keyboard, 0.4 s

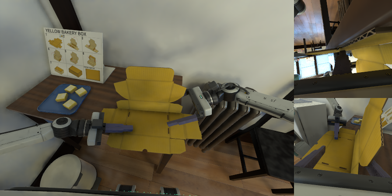R 93 414 286, -91 41 -7, -7 3 100, 121. L -79 470 228, 93 34 15, -15 -1 99, 0. Base. Head 3 49. Camera 1268, 0 75 66, 100 0 0

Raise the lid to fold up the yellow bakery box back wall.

R> a1 f1 s5 i2 q1 x1
